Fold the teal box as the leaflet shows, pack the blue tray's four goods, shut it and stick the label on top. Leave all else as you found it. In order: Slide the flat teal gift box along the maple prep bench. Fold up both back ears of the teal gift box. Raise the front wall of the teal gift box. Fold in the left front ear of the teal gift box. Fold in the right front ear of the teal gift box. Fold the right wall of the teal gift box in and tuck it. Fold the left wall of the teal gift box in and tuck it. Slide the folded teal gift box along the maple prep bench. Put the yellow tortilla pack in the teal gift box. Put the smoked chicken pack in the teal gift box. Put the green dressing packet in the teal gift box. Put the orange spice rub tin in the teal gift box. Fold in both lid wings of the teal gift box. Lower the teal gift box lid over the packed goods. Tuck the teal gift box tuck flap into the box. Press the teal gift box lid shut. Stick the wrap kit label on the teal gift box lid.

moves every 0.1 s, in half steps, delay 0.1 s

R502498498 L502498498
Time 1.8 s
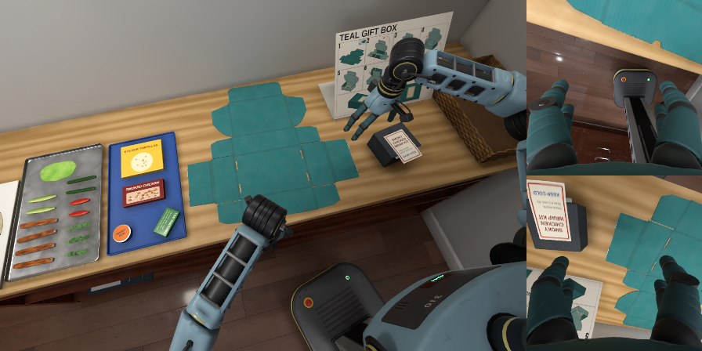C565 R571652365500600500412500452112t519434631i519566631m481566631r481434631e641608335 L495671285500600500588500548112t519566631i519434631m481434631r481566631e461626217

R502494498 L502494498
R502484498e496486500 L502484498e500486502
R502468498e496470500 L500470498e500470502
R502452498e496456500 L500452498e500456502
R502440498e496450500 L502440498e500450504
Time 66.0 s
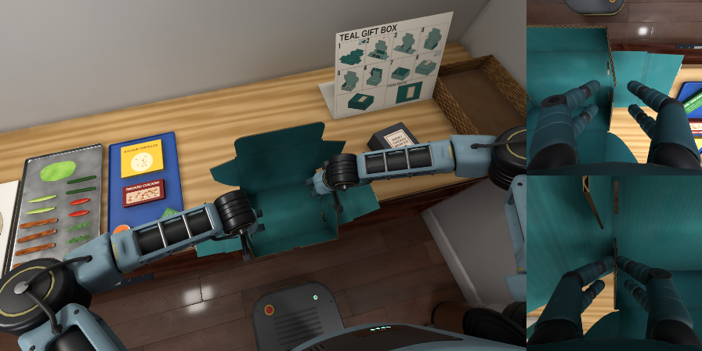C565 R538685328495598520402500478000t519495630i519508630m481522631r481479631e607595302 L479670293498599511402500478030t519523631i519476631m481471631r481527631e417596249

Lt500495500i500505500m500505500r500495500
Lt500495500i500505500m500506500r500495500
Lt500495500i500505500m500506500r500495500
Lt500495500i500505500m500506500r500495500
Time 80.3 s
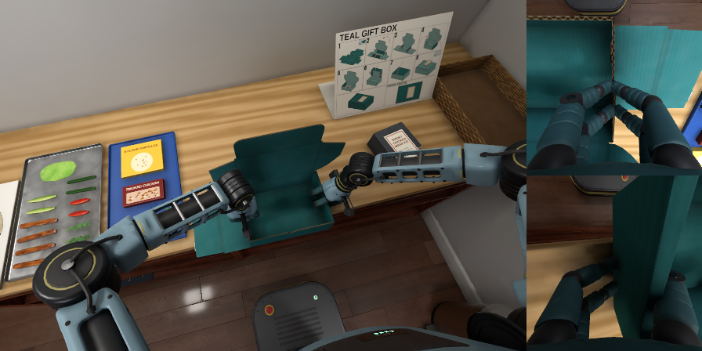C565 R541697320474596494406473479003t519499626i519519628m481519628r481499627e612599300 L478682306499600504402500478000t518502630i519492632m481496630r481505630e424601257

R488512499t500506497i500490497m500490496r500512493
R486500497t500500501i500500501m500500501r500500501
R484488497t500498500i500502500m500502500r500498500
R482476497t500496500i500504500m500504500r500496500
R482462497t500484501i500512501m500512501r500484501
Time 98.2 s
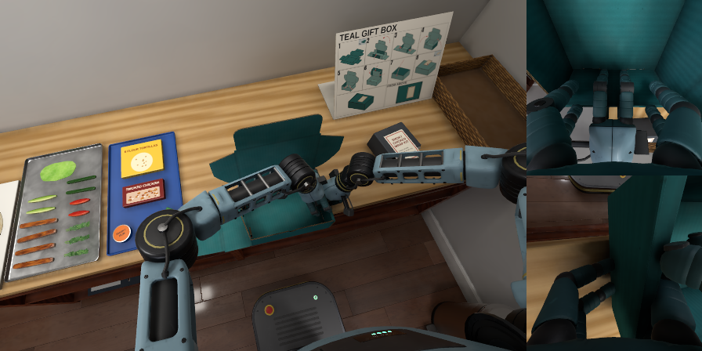C565 R541697321472596496406471479003t518495625i519514630m481514630r481495625e614601299 L534680320539592509478500598089t519552632i519447631m481447631r481553631e453610272

R500506498t500496501i500504500m500504500r500496501
R500500500t500488503i500508500m500508500r500488503 L500526498m500501501r500502501
R502494500t500482505i500511500m500510500r500482504 Lm500502501
R504490502t500485505i500508501m500508501r500483505 Lr500503501
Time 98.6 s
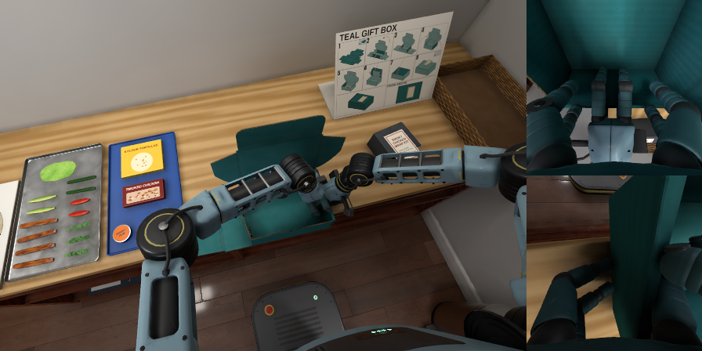C565 R541697321472596495406471479016t518488627i519520630m481520630r481489627e614601299 L534680320539592509478500598089t519552632i519447631m481446631r481552631e453610272

R504488502r500489503
Rt500496501r500495502 Lm500502501
Rt500498501r500498501 Lm500502501
Lr500503500
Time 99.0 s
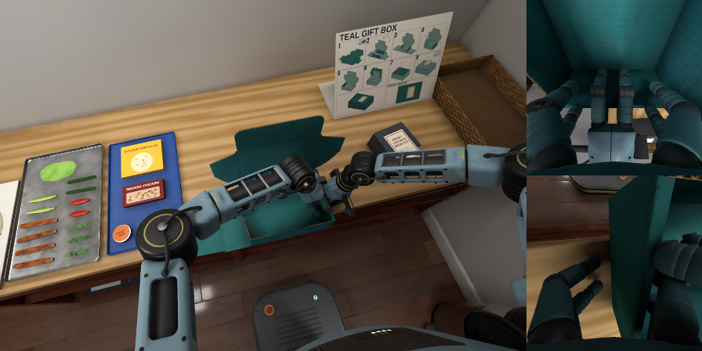C565 R541696321472596495406472479036t518474631i519526631m481526631r481475631e615600299 L534680320539592509478500598089t519552632i519447631m481446631r481553631e453610272

Lm500503501
Rr500499500
hold
Lr500503500
hold
R504502502
Lr500503500
hold
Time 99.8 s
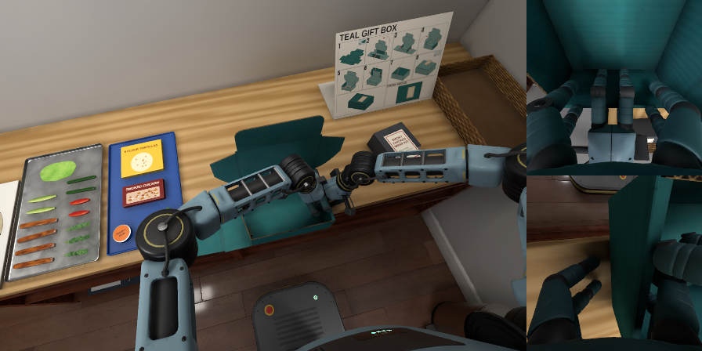C565 R542696321472596495406472479036t518474631i519526631m481526631r481474631e615600299 L534680320539592509478500598089t519552632i519447631m481447631r481553631e453610272

hold
hold
Rt500488500i500512500m500511500r500488500 L500508500t500490499i500511500m500512500r500490500
R502500502t500476500i500524500m500523500r500476500 L498486498t500498500i500505501m500507501r500495501
R500492500t500466500i500534500m500534500r500466500 L480460491498496504500t500489501i500519501m500521501r500479501
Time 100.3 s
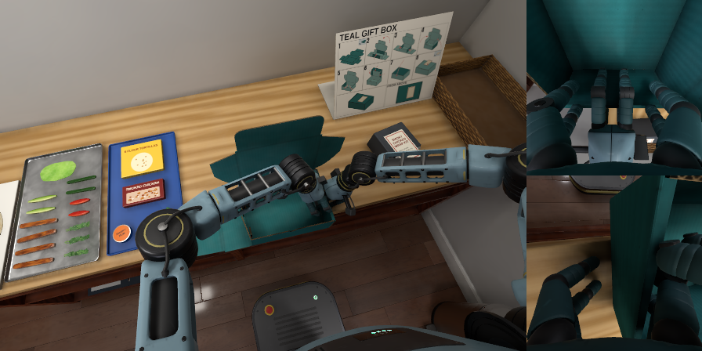C565 R542696321472596495406471479054t518464632i519534632m481534632r481466631e615600299 L534680320538592508478500598078t519547631i519453632m481450631r481551631e453609273

R500484498500500498500r500472500 L461438480496492502500t500479499i500534496m500537496r500462496
R498476494500500496500t500481498i500517499m500518499 L438442469494482498500t500471496i500542490m500543490r500456490
R496472492502500494500 L428460465488470497500t500501499i500494499m500494499r500506499e429474473
R494468494502500494500t500498499 L426478469484462493500e432484469
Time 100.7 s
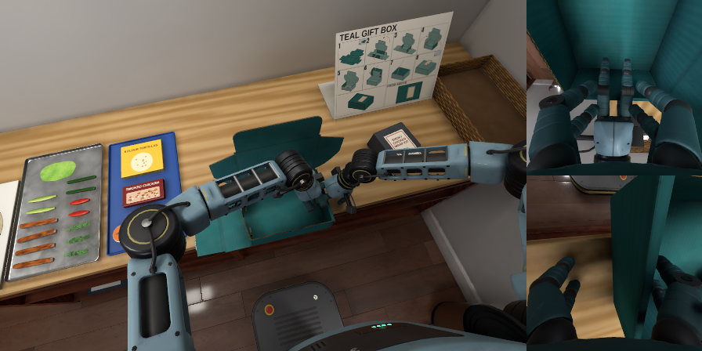C565 R542693321473596495406472480106t518438631i519560632m481560632r481439631e616598299 L528672317537592509472502596025t519526630i519484628m481484628r481516628e443604270

R494466498500500492500 L427488473482458493500e434486465
R494462500500498492500 L429492473482458493500t500507500
R494460498500498490500i500501500 L429492471482456493500
R494454496502500490500 L429492471482456493500
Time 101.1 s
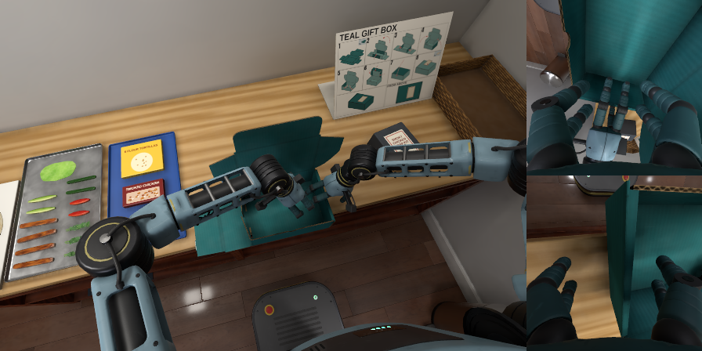C565 R541687321478597495405477479108t518438631i519561631m481562631r481438631e615594299 L514669312539592509447514584066t519542631i519459631m481459631r481541631e431602263

R492450494502500490500 L429490471482458493500
R490446494503500488500 L429492471482458493500
R486446497503500486500 L429492471484458493500
R478452497503500486500 L429494471484458491500
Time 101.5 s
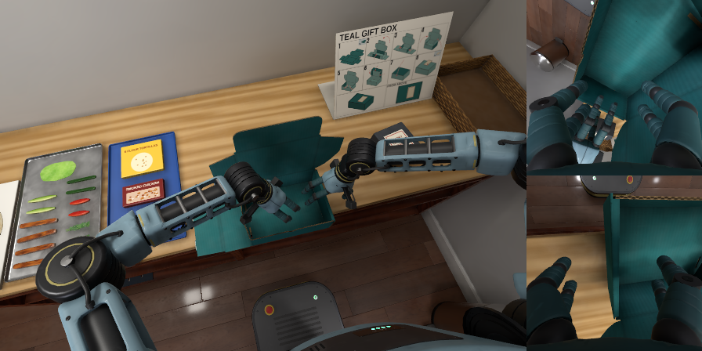C565 R540679321484599496404483479109t518438631i519562631m481562631r481438631e613589300 L503668308541591510431523568067t519542631i519458631m481458631r481542631e421601254

R466458498501500486500e449470516 L428494469484458491500
R454474498501500488500e437480519 L426496467482458493500
R446488501501500488500 L422500466482458493500
R442500501504500490500 L418506462482456493500
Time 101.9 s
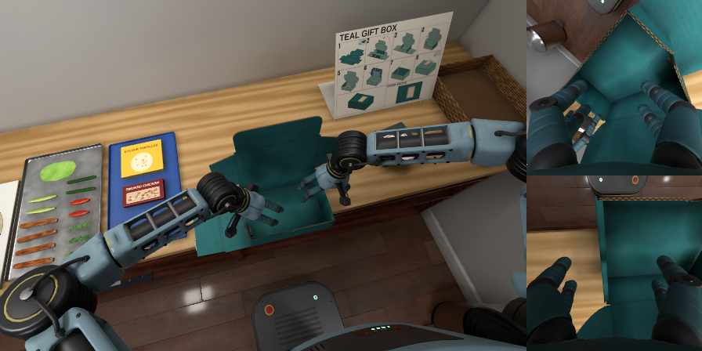C565 R533673321492600498403492479109t518438631i519562631m481562631r481438631e604585303 L489667303543590512416534543067t519542631i519458631m481458631r481542631e413600243

R442506501504500492500 L416510460482456493500
R442512501504500492500 L416512456482458493500
R446520501502500494500 L416512456484458493500
R456532500502500494500 L416512456484458493500
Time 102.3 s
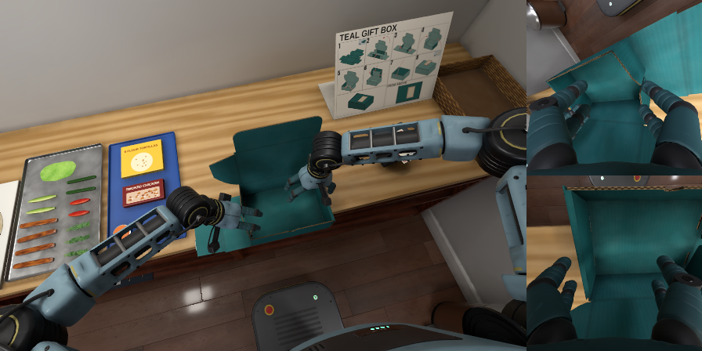C565 R524674322497600499402497479109t518438631i519562631m481562631r481438631e592587305 L476669297543589514411540520067t519542631i519458631m481458631r481542631e407599228

R466542500 L416512456484458493500
R480548499502500498500 L416512456482458493500
R490552498 L416512458482458493500
R498552498 L416516456484456491500
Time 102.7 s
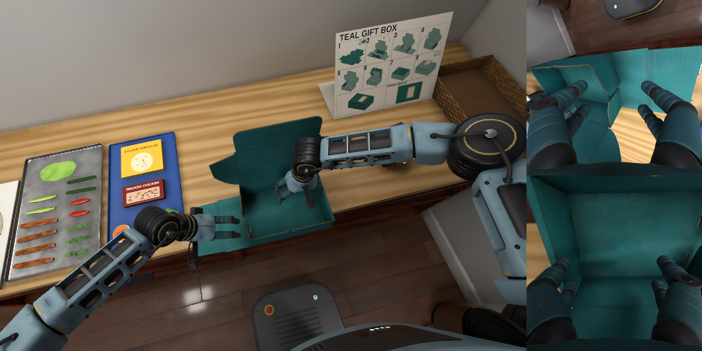C565 R518682322500600499402500479109t518438631i519562631m481562631r481438631e585592305 L460671288544588516412546490067t519542631i519458631m481458631r481542631e404598214

R502550498 L416522456485458489500
R502544500 L418544452493462480500
R504542498 L424566450501468474500
R502538500 L432586451508474468500
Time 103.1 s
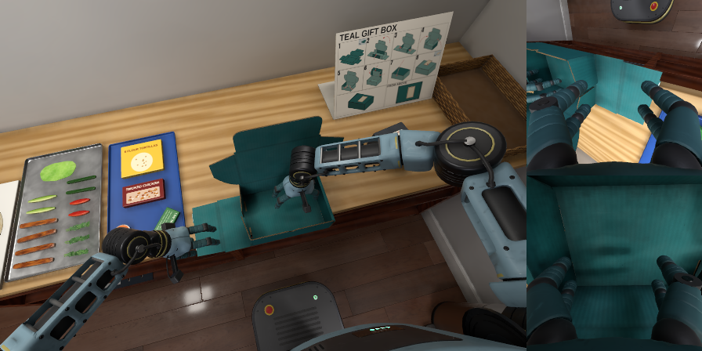C565 R518689322500600499402500479109t518438631i519562631m481562631r481438631e582597305 L447676282548585521420552470067t519542631i519458631m481458631r481542631e404596202

R502534498 L438598453514478465500
R502530498 L440602455518482463500
R502526498 L444602457518482467500
R502524500 L454598466517484473500
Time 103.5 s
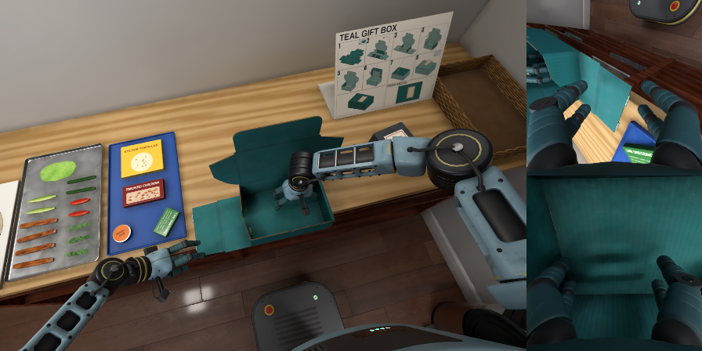C565 R518695322500600499402500479109t518438631i519562631m481562631r481438631e581600304 L437692274562571533438570465067t519542631i519458631m481458631r481542631e405599202

R504520500 L469592479513488481500e507558556
R504518498 L488584491e511560554
R504516498 L498572500e512554551
R502514498 L504558504502498500500e514546537
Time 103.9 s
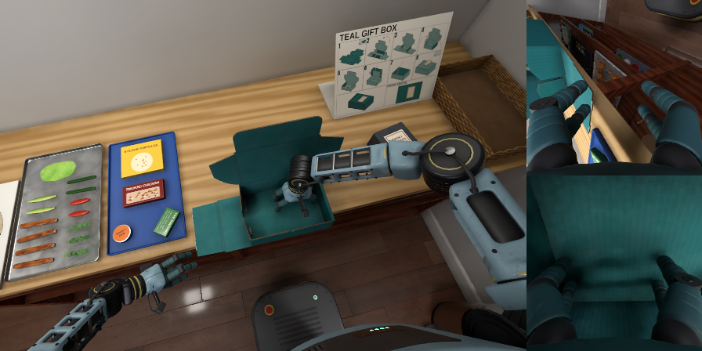C565 R518699322500600500402500478109t518437630i519562631m481562631r481437631e580602304 L432709271567561542448579467067t519542631i519458631m481458631r481542631e406609211

R502514498t501501501 L504546504e513538529
R502514498r500501500 L504528502e509526516
hold
R504514498
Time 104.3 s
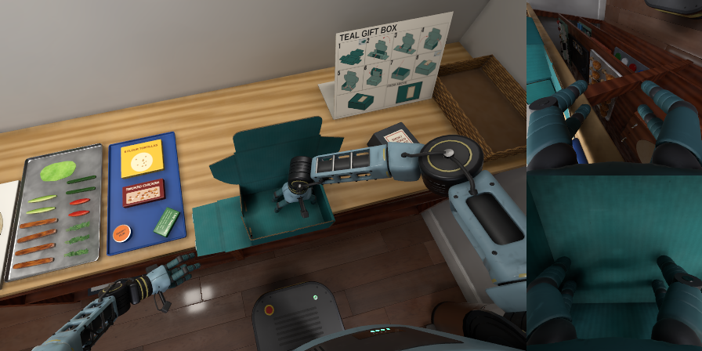C565 R518699322500600500402500478109t519437631i519562631m481562631r481437631e580603304 L432715271567561543449579467067t519542631i519458631m481458631r481542631e408614214

Rr500502501
Rt500502501
Ri500499500
Rr500503501
hold
Rt500503501 L502498502
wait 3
Rr500503501 L522498505
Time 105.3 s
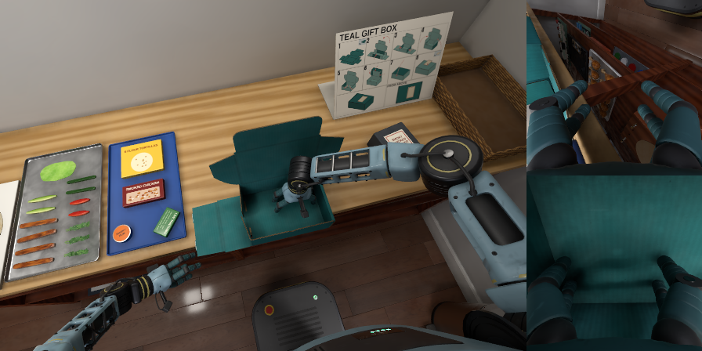C565 R518699322500600500402500478109t518437631i519563631m481562631r481437631e580603304 L432715272567561543448579467067t519542631i519458631m481458631r481542631e408614214

L540494508
L540480508
Ri500498501 L526464503
L514450501
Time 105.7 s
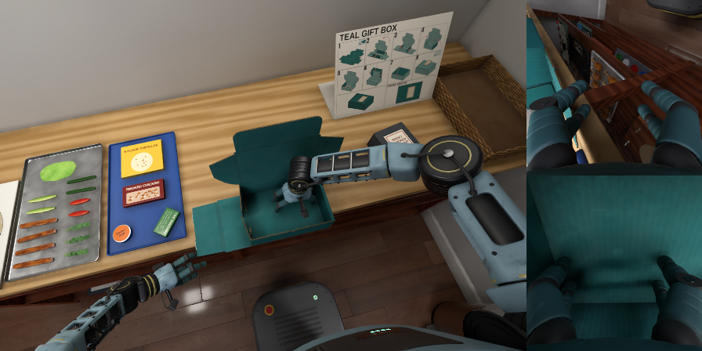C565 R518699322500600500402500478109t518437631i519563631m481562631r481437631e580603304 L437711273566561543448579467067t519542631i519458631m481459631r481542631e407612213

Rt501503501 L512440501500502500500
L516428505500510500500m500498500
L520422509500520500500m500497500
Rt500504501r500504501 L523428513500524502500
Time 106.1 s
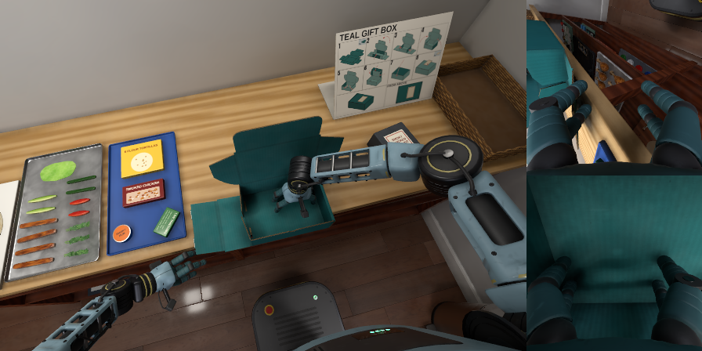C565 R518699322500600500402500478109t519437631i519563631m481562631r481437631e580603304 L439701273568561540447579469067t519542631i519458631m481460631r481542631e405604208

L523438513500526500500m500496500
L523448513500526500500
Rm500499501 L523450513500526500500
Ri500497501 L527452515498526504500
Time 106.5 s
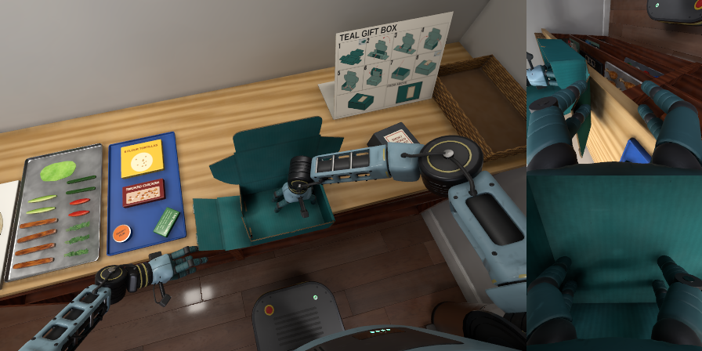C565 R518699322500600500402500478109t519438631i519563631m481563631r481438631e580603304 L443692275573562530443579477067t519542631i519458631m481458631r481542631e404601207

L529452517498526506500
L533452516496526508500
L535450520496526510500
Rm500498500 L546444538497520512500m500497501
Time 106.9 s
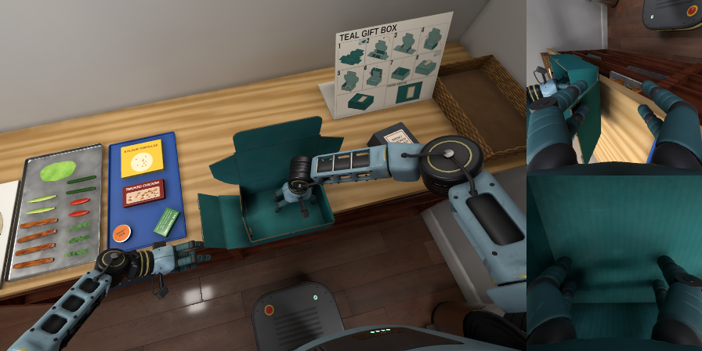C565 R518699322500600500402500478109t519438631i519563631m481563631r481438631e580603304 L447684277574565518437576485067t519542631i519458631m481458631r481542631e404599208

L557436561497514516500
L568436583497504518500
Ri500496502r500504502 L574444591497498520500m500498500e505486572
Rt501504501m500498501 L576456591497494518500
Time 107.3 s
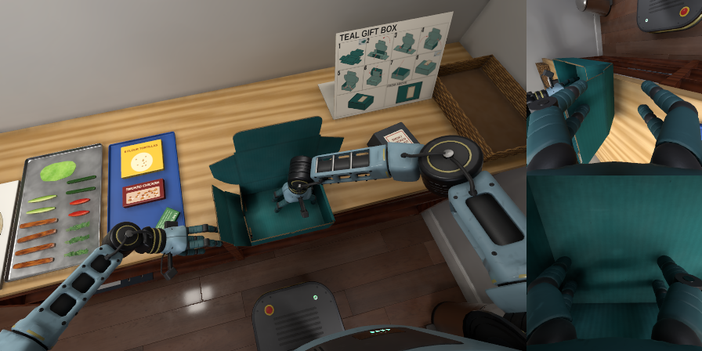C565 R518699322500600500402500478109t519438631i519563631m481562631r481438631e580603304 L457674289568573512429569487067t519542631i519458631m481457632r481542631e404598217

L576466587497494518500
Ri500496501 L572478577497494516500m500499499
L569488565497494518500
L562496545495496522500
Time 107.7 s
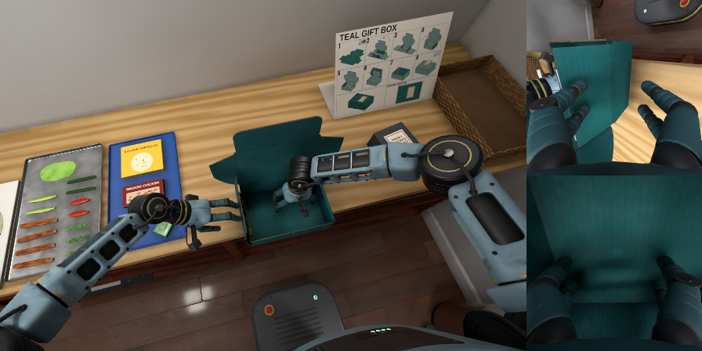C565 R518699322500600500402500478108t519438631i519562631m481562631r481437631e580603304 L469669302559580512422561483067t519542631i519458631m481457631r481542631e408596232

L557500529495498526500
Rt500504501 L555506517494500532500
L553514512494500534500
L549522510492500538500
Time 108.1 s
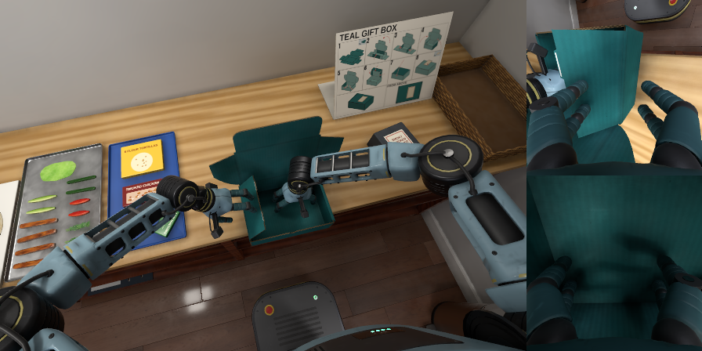C565 R518699322500600500402500478108t519438631i519562631m481562631r481437631e580603304 L478670306545589510413546481067t519542631i519459631m481458631r481542631e413592244

Rt500503501r500505501 L545530510492500538500
L536536508492500540500i500498499e564476579
L530540507492500540500m500499500
L522542505492498540500i500497499m500501500
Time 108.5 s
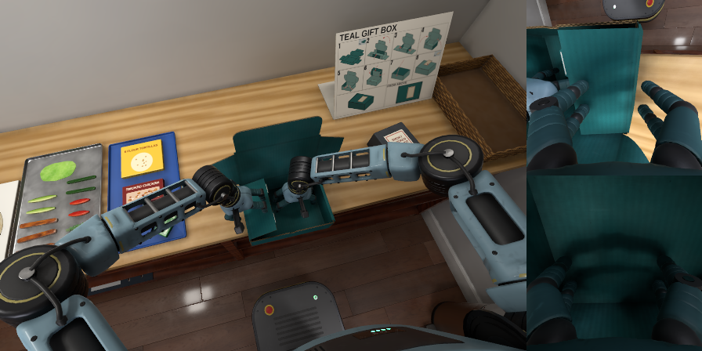C565 R518699322500600500402500478108t519438631i519562631m481562631r481438631e580603304 L484676308524597505405524479066t519542631i519459631m481457631r481542631e423589257

L516542503494498536500i500497500
L508530502495500526500
Rt499503502 Li500500501
Lm500501501
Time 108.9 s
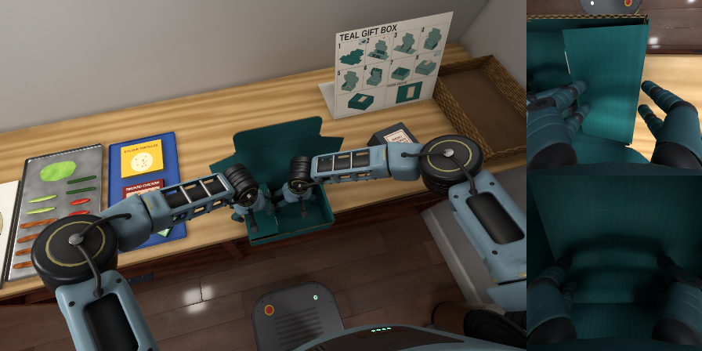C565 R518699322500600500402500479108t519438631i519562631m481562631r481438631e580603304 L485681308507600502403507478069t519542631i519457631m481458631r481542631e431588264

Ri500495501m500498501
Li500502500
Rt500503501
hold
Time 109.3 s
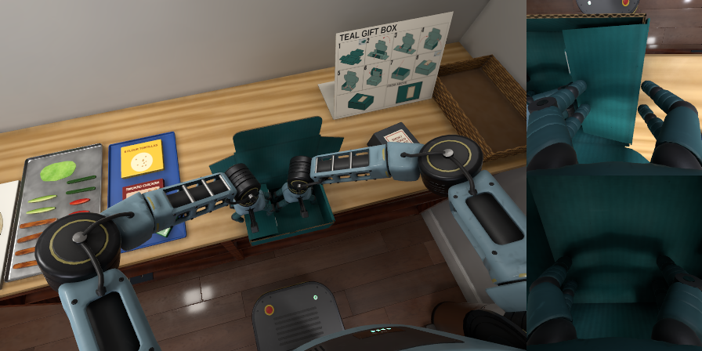C565 R518699322500600500402500479107t518438632i519561631m481562631r481438631e580603304 L485681308507600502403507478068t519542631i519458631m481458631r481542631e431588264

L500512500t500495500i500505500m500504500r500495500
Rr500504502 L496530498i500505500
Ri500497502 L492546498t500495500i500505500m500504500
L490548498500500502500t500501500i500505500m500504500r500495500
Rt500503500 L492544498500500504500t500501500i500505500m500505500r500495500
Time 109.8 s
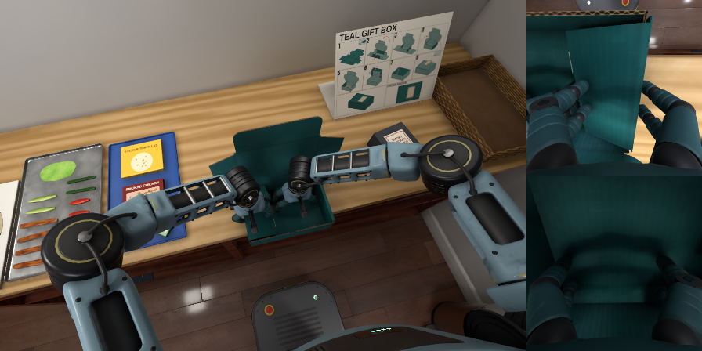C565 R518699322500600500402500479107t518438632i519562631m481562631r481438631e580603304 L484686308507600502403507478060t519537631i519461631m481460631r481538631e432592265

Rr500504501 L494536498t500502500i500499500m500499500r500495500
Rt500502500 L494530498498500504500i500498500r500495500
L494522498498500504500r500495500
L492516498r500495500
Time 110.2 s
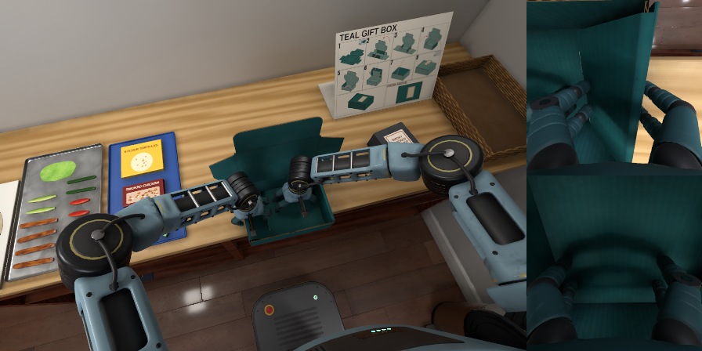C565 R518699322500600500402500479107t518439631i519562632m481562631r481439631e580603304 L483693308505600501403505478062t519539631i519461631m481460631r481532631e433594266

Rr500503501 L492512498500500504500r500495500
Ri500497501 L492510498r500495500
Rt500501501 L494508498r500495500
L494508498r500494500
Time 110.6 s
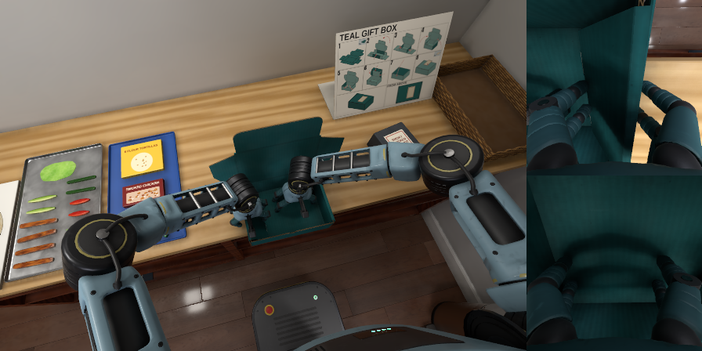C565 R518699322500600500402500479107t518439631i519562632m481562631r481438631e580603304 L482694307503600501402504478062t519539631i519460631m481460631r481527631e433595266

L494506498r500494500
Ri500497500 L494504498r500494500
Rm500498500r500503501 L494502500r500494500
L496502500500500498500r500494500
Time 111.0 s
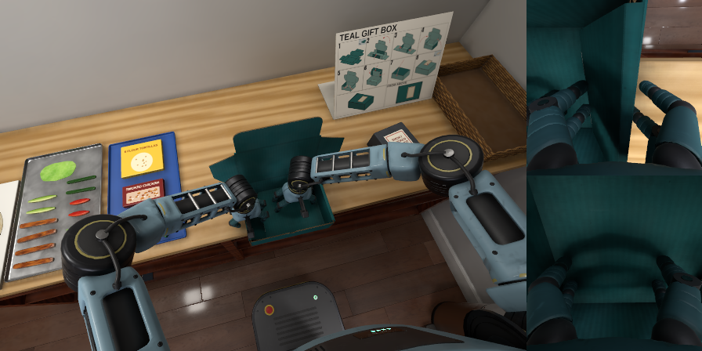C565 R518699322500600500402500479108t518438631i519562631m481562631r481438631e580603304 L481695307503600501402504478063t519539631i519460631m481460631r481521631e433595265

L496502500502500492500i500501500m500500499r500494500
L496502498503500486500t500496500i500507500m500507500r500494498
Rt500502500 L494500498503500482500t500486498i500522497m500522497r500481492
L494500498505500478500t500477495i500536492m500535492r500470484
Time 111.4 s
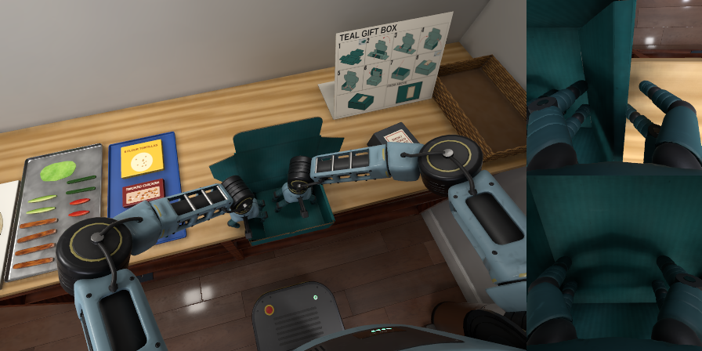C565 R518699322500600500402500479108t518438631i519562631m481562631r481438631e580603304 L480695307508600502403509478061t519537631i519460631m481460631r481517631e430596263

Rm500498501 L494498498505500476500t500478494i500536489m500536489r500468481
L496496498505500478500t500480494i500532487m500532487r500467481
L496494498505500480500t500487496m500528488r500464480
L498494500505502484500t500493498i500524489m500524489
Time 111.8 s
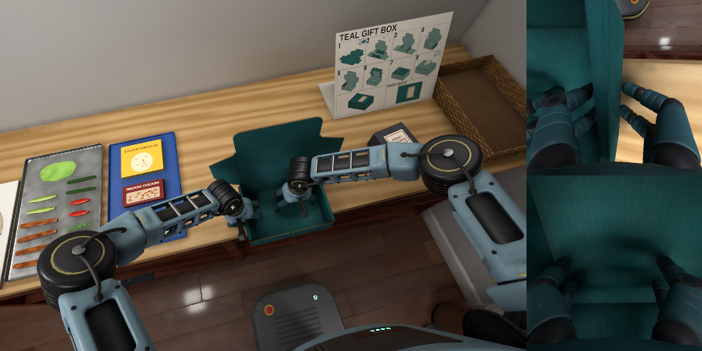C565 R518699322500600500402500479107t518438631i519562631m481562631r481438631e580603304 L479695307521598504405521478012t519512625i519484628m481484628r481510629e424598258

Rm500498501 L502492500504502490500t500497500i500515493m500515493r500469481
Ri500498502 Lt500498500
Li500516492m500516492r500469480
Rt500502501
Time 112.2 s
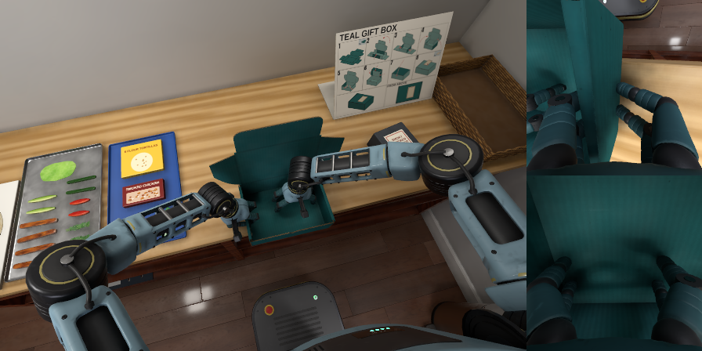C565 R518699322500600500402500479108t518438631i519562631m481562631r481438631e580603304 L478695307526596506406527478005t519509625i519488627m481487627r481508630e423599256

Li500517491
R502512498t500507501i500495501m500494501r500507501
R502494496500498500500t500506500i500496499m500495500r500506500 L504498500
R502472490500494500500 L504500500
R501444480502484502500t500506500i500496500m500495500r500506500 L502504500
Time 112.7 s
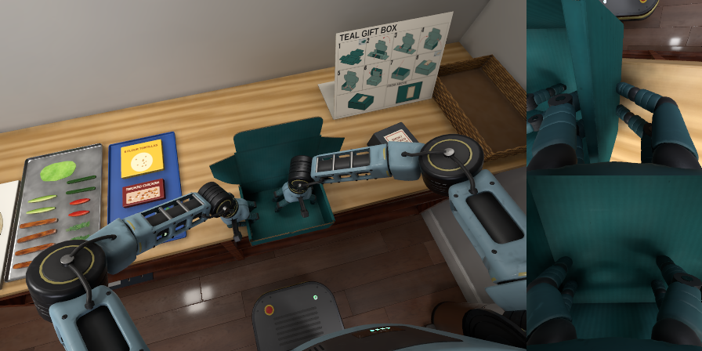C565 R518699322499600500402499478101t518442631i519560631m481559631r481441631e581602304 L478695307526596506406527478005t519509625i519488627m481487627r481507629e423599256

R497420468504476506500t500504500i500495500m500495500r500505500 L500506496i500515492m500519490r500472481
R492416464506466508500t500506501i500492501m500492501r500508501 L500504496i500514493m500521489r500473482
R486424467506460510500t500516501i500475501m500477501r500524501e520450503 Le502502502
R481440475506454510500t500499500i500498500m500499500r500501500
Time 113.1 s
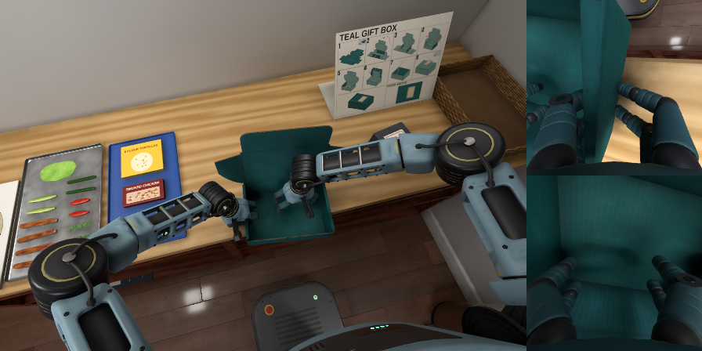C565 R517687317496600502407497464089t518448631i519553631m481552632r481448631e585593305 L479696307526596506406527479005t519510625i519489627m481485628r481505629e423599256

R479454483504454510500t500496499m500504499r500496499
R477464487504452510500
R477466489507452512500
R477466489507452512500t500499500
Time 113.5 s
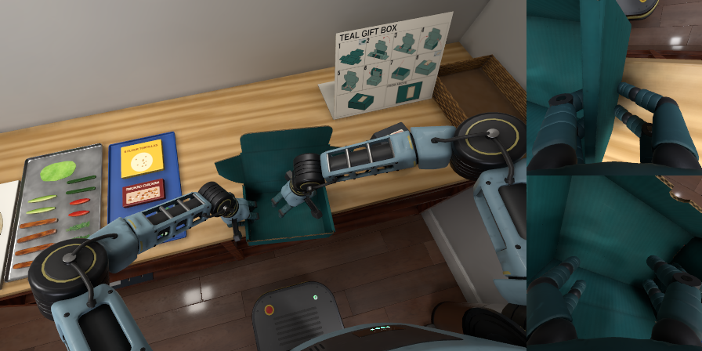C565 R513679314489599503420494440088t518447631i519551632m481551631r481449631e587589305 L479696307526596506406527479005t519510625i519489627m481485628r481505629e423599256

R477468489507454512500
R475472489507454512500r500499500
R473476489507454512500
R470484491507454512500
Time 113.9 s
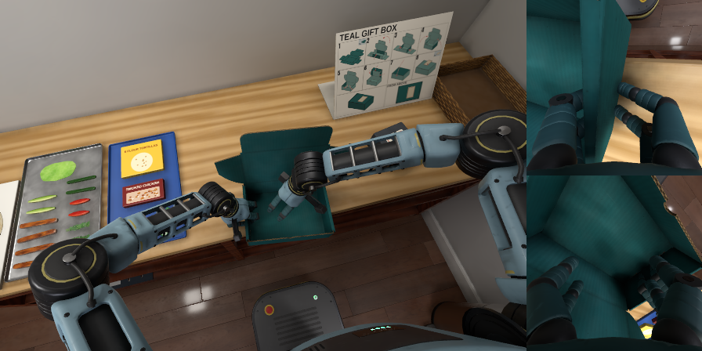C565 R509673313482598503440492420089t518447631i519552631m481553631r481447631e589588305 L479696307526596506406527479005t519510625i519489627m481485628r481505629e423599256

R468492492507454512500
R466500494507454512500
R464502494509454512500
R464504494509454512500
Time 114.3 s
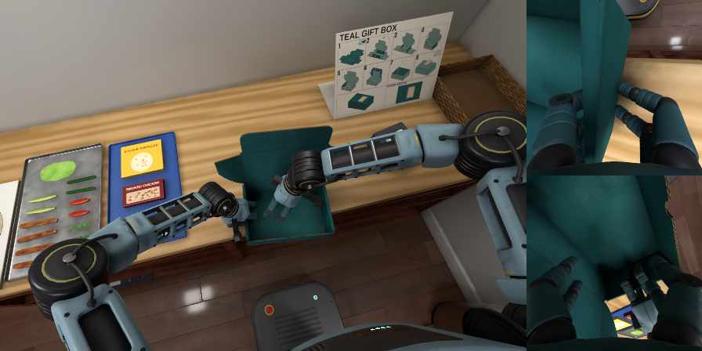C565 R502672311474596501468492406089t518447631i519552631m481553631r481447631e587590305 L479696307526596506406527479005t519510625i519489627m481485628r481505629e423599256

R464504494509454512500
R464504492507454512500
R464502494507454512500
R466504494507454512500e478518499 Lm500522488
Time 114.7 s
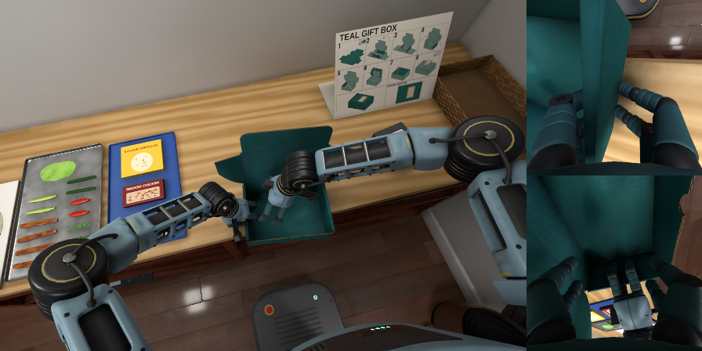C565 R496673310468595497492494400089t518447631i519552631m481553631r481447631e585593305 L479696307526596506406527479005t519510625i519489627m481485628r481505629e423599256

R466504494506458510500
R462510492506464510500
R457516490504472508500
R457520490504482506500
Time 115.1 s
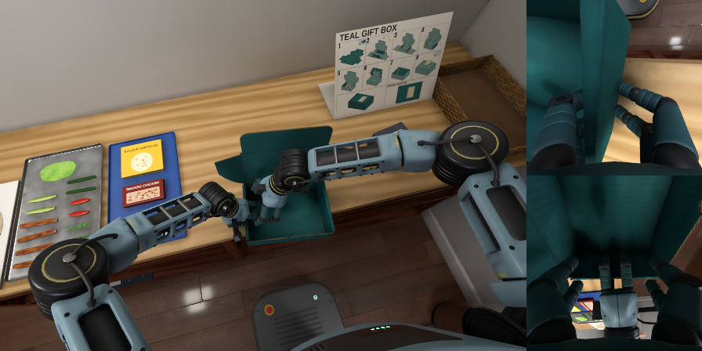C565 R490674310464593492516498401089t518447631i519552631m481553631r481447631e580596305 L479696307526596506406527479005t519510625i519489627m481485628r481505629e423599256

R463524490 Li500513494r500474483
R478522493
R490522494
R498520498 L500504496
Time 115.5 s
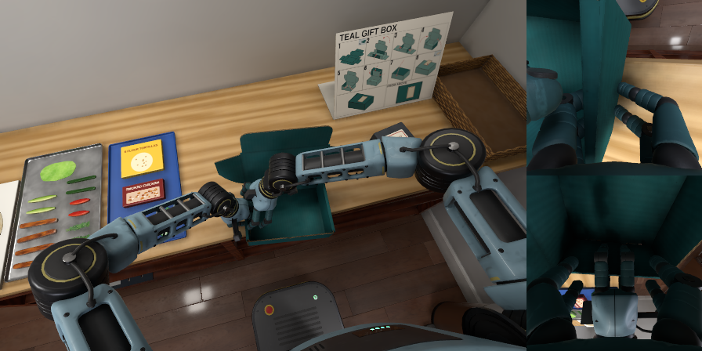C565 R484678308463593491522500402089t518447631i519552631m481553631r481447631e575599304 L478696307526596506406527479005t519510625i519489627m481485628r481505629e423599256

R502520498500500500500 L500506496
R502520500 L500510496
R502520500 L498512496
R502522498 L498514496
